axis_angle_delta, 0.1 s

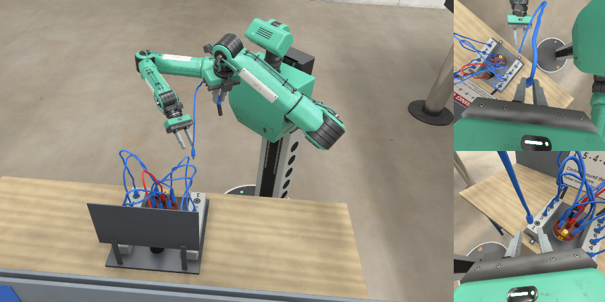R 473 -69 250, 17 79 -59, 98 -9 16, 34. L 465 97 554, -10 -25 -96, -94 33 1, 15. Base. Camera 1186 821 1219, -55 -51 -66, -71 71 4

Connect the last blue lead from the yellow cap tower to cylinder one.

right position: 0.1 0.2 0.0
left position: 0.0 0.0 0.0; rotation: -0.94 0.35 0.01 0.1; gripper: 0.0
base: 0.0 0.0 0.0
